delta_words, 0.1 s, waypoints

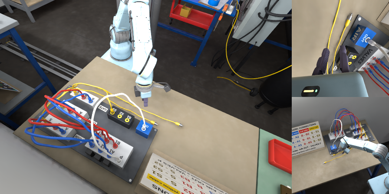R 52 566 352, 12 96 -24, 20 -26 -95, 29. Camera 665, 8 82 56, 100 -9 0

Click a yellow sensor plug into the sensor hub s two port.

R right 10 down 3 near 4 tipaway 1 cw 3 tipright 4
